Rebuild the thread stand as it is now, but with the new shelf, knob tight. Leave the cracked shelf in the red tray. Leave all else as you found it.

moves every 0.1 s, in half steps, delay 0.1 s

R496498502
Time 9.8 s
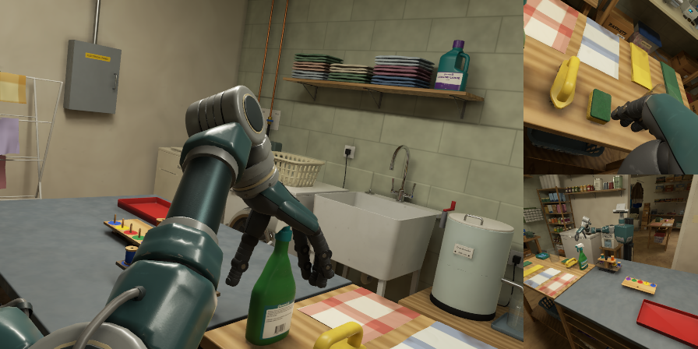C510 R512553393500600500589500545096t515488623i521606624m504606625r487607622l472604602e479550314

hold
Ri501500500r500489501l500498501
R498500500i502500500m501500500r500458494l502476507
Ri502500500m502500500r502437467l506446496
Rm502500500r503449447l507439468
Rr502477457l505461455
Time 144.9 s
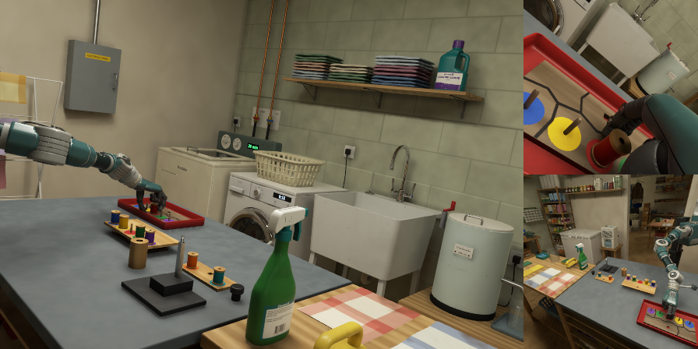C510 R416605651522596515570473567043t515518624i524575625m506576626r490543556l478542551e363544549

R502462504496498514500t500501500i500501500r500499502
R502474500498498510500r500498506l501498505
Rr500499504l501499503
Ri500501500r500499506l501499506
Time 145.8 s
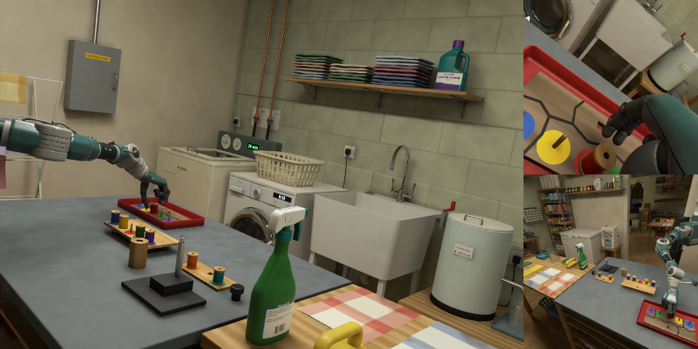C510 R417599652512598512571483568045t515517624i524576625m506576626r490540566l478539559e362542552

Rl501500500
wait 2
R496502498500498498500
R496504500500496498500
R496504502
hold
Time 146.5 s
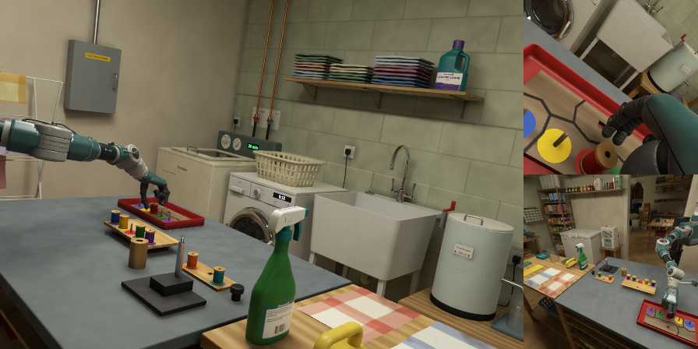C510 R417600652513598512570482569045t515517624i524576625m506576626r490540566l479539559e362542552

hold
hold
Rt500503500i500498500m500497500
Rt500509500i500492500m500491500
Rt500512500i500489500m500488500
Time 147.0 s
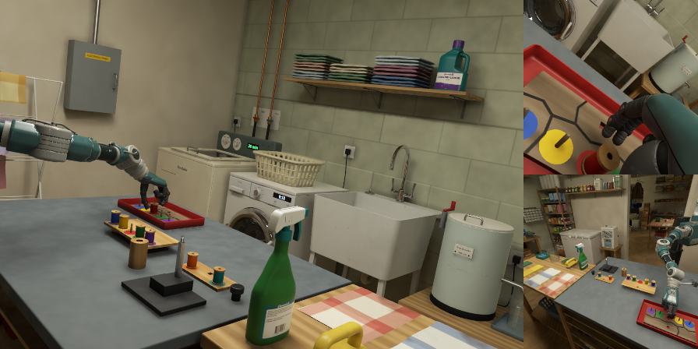C510 R417600653513598512570482570044t515517624i524576625m506576626r490540566l479539559e361543553

Rt500512500i500489500m500489500
Rt500504500i500496500m500494500
Rt500500499i500501500m500498499
Rt501505498i499499499m500497498
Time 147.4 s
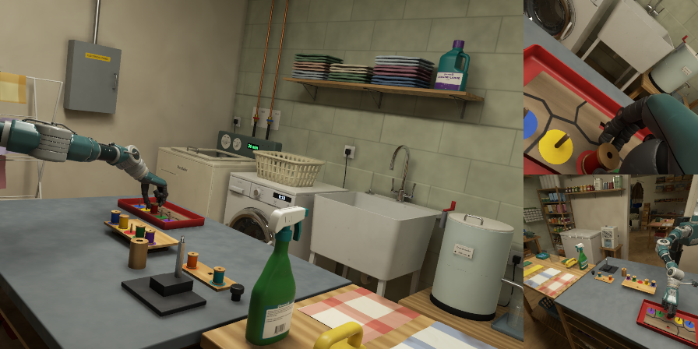C510 R417600653513598512570482570024t515527625i524565625m506565626r490540566l479539559e361543553

Rt501510498i499496499m500495498r500500497l500500498
R496494496t501510498l501500497
R496480496r500500497
R496464496t500508498m500495498r500500497l501501497
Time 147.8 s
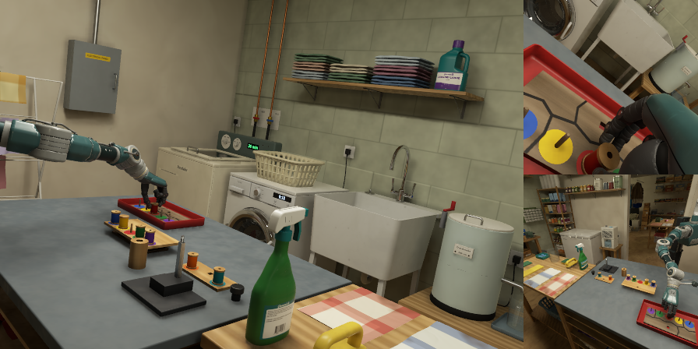C510 R417600653513598512570482570023t515528624i523565625m506565626r490540564l479539558e361542553

R496454498
R496454496t500509498r500500497l500500498
R496460486r500501497l500500498
R496468470l500500498
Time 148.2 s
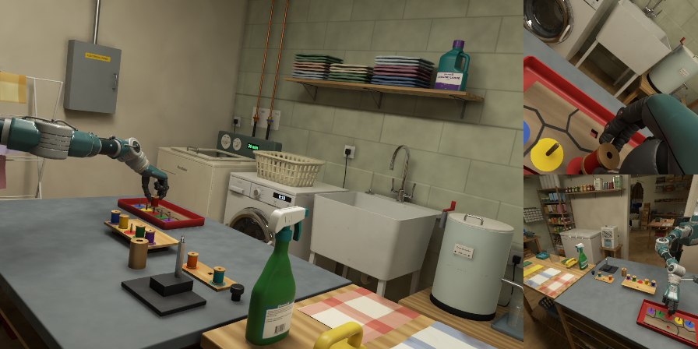C510 R417592652513598512570482570023t515528624i523565625m506565625r490540561l479540555e362540551

R494472444r500501497l500501498
R494474424l500501498
R494476410r500501498
R494480406
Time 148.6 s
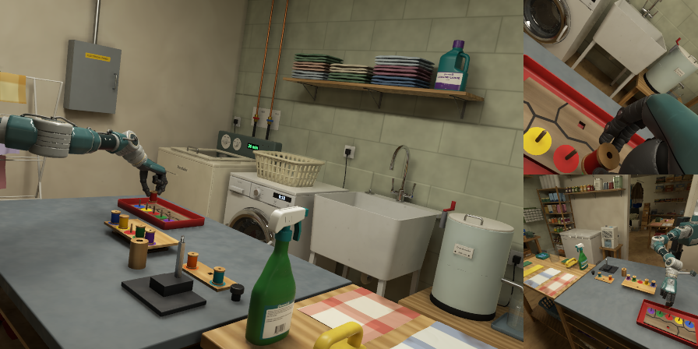C510 R416587643513598512570482569023t515528624i523565625m506565625r490541557l479541552e367537540

R492482406
R492484406498500502500r499501499l500501499
R492484404
R494484406
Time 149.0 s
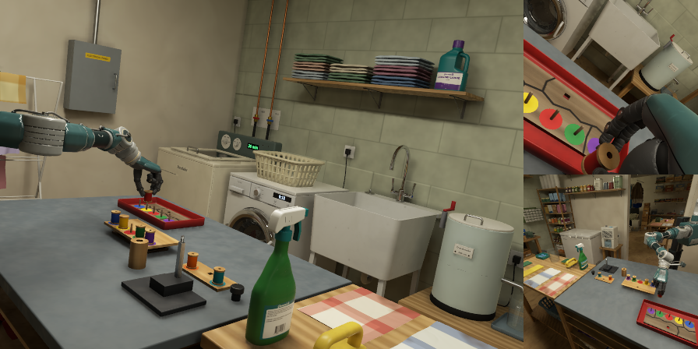C510 R416583624513598512570482569022t515528624i523565625m506565625r490542556l478541551e370533520

R494484408e496482416
R494488414e492488424
R494490432
R496492452
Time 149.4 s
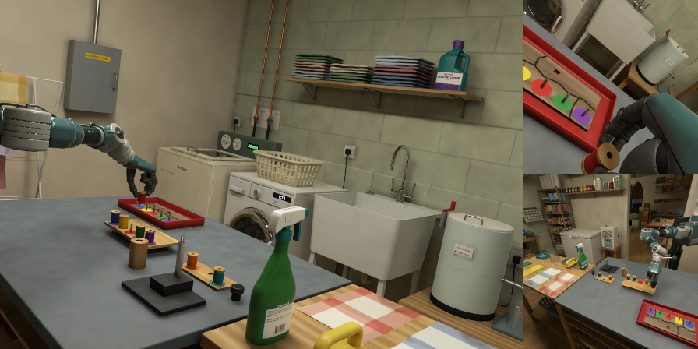C510 R415580606513598512570482569022t515528624i523565625m506565625r489543556l478542550e369529502

R496494476
hold
hold
R498500500
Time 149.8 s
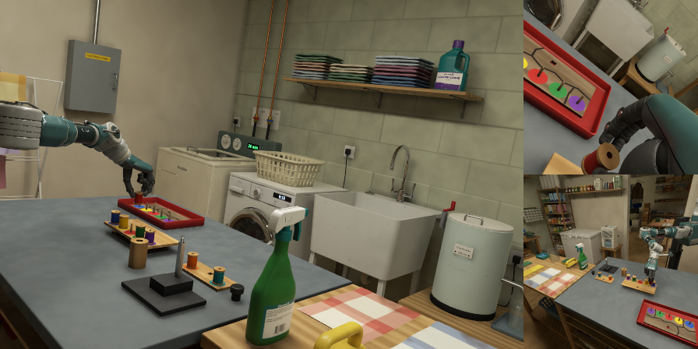C510 R415579600513598512570483570022t515528624i523565625m506565625r489543556l478542550e368528496

hold
R496498500
R492498506500498500500 B499499498
R486498512 B498497496
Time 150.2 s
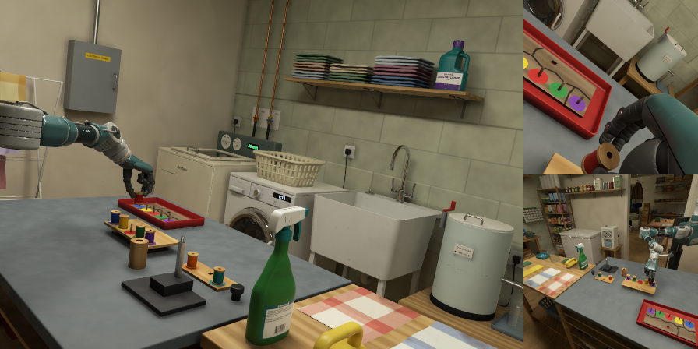C510 R415579600513599512570483570022t515528624i523565625m506565625r489543556l478542550e368528496

R482498518500498500500 B497496494
R478498524500496500500 B497494492
R470498532 B496493490
R464498538500496500500t499510497r500501500 B495492488
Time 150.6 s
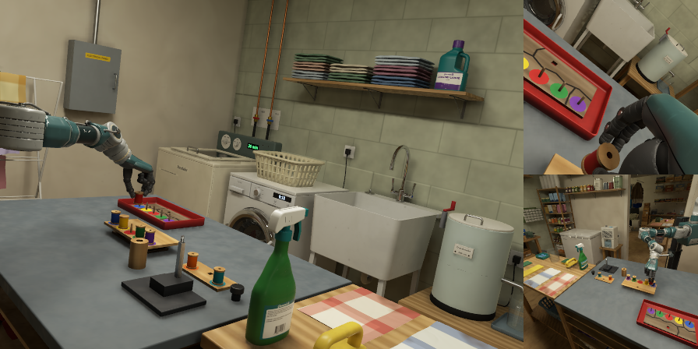C510 R414579600512599512569483570022t515528624i523565625m506565625r489543556l478542550e370529496

R460500542500494500500 B494491486
R456498548502492500500 B493490484
R452498552502492500500 B493489483
R450498558500494500500 B492488482
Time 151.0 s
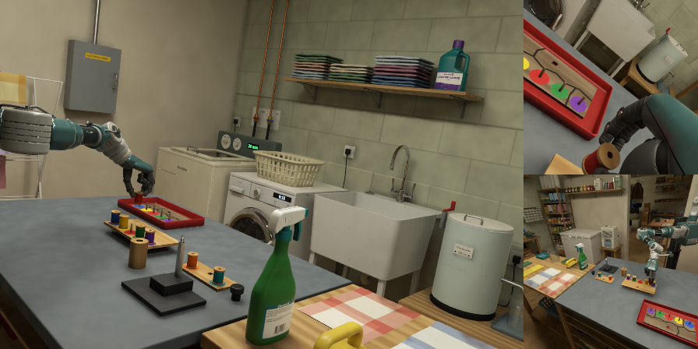C510 R414579600512598512569483570022t514528624i523565625m506565626r490543556l478542550e374530495

R444498562500492500500 B492487481
R442498566500492500500 B491487480
R440498566500492498500 B491486479
R438498570500492498500 B490486478
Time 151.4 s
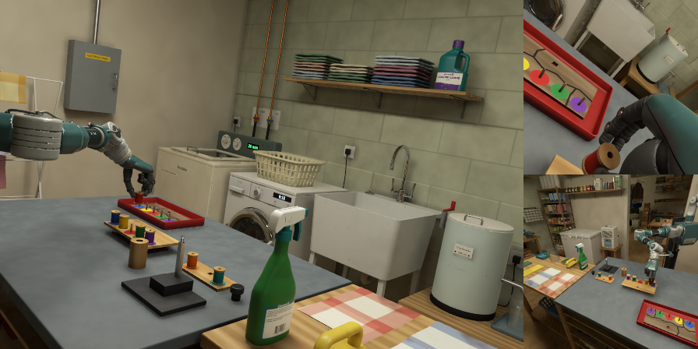C510 R414579601512599512569483570022t514528624i523565625m506565626r490543556l478542550e380532494

R436498570500490500500 B490485477
R436498572500490500500t501509498i500496499 B490485477
R436496572502490500500 B490485477
R438498572502492500500 B490485477
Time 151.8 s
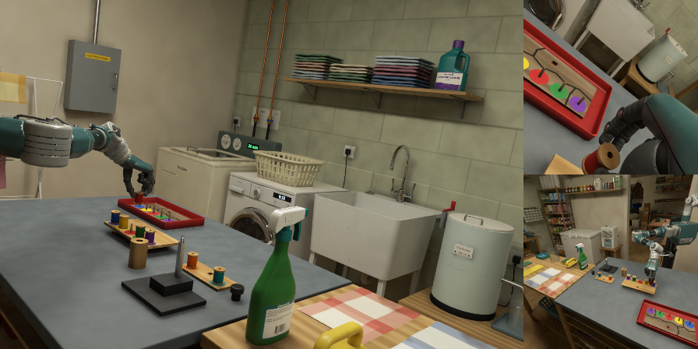C510 R414579601513598512569483570022t514528624i524565625m506565626r490543556l478542550e386534493

R438498568500492500500e498506564 B490486478
R438498568500492500500e496504566 B490486478
R440496566500490500500e496502562 B491486479
R442498564500492500500 B491487480
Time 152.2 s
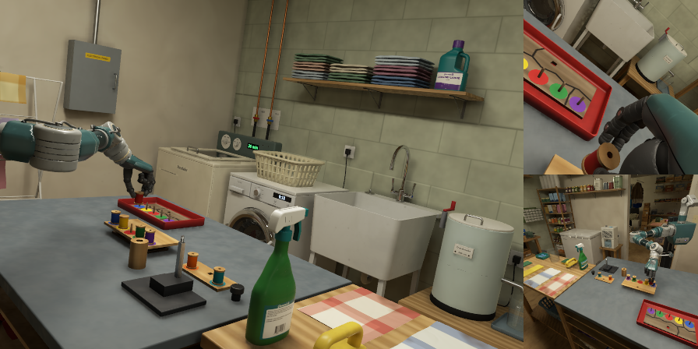C510 R414579601512599512570483570022t514528624i524565625m506565626r490543556l478542550e391536493

R448498560500492500500 B492488481
R450498556500492500500 B492488482
R454496550502492498500 B493489483
R460498544 B494490485
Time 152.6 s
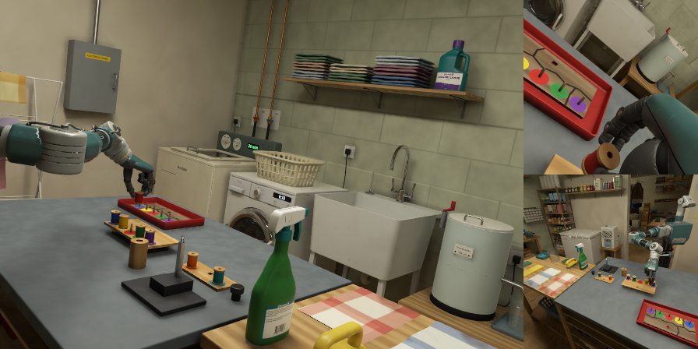C510 R414579600512599512569483570022t514528624i524565625m506565626r490543556l478542550e395537493

R464498540500496500500 B495492487
R466498536500496500500 B495493489
R472498530500496500500 B496494491
R478498522 B497495493
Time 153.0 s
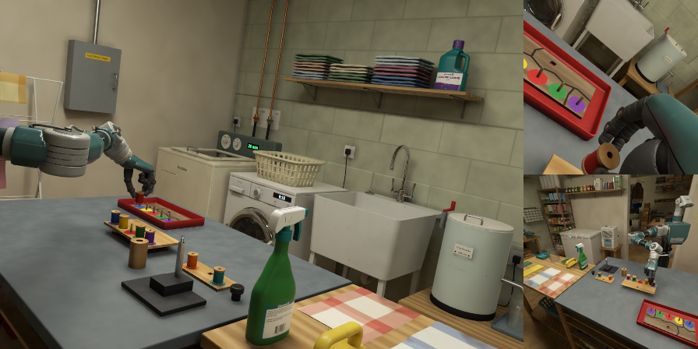C510 R415579600513598512570483570022t514528624i524565625m506565626r490543556l478542550e396538493

R484498514500498500500 B498496495
R490498510 B498498497
R492498502
R490498500t502509498 B500499499
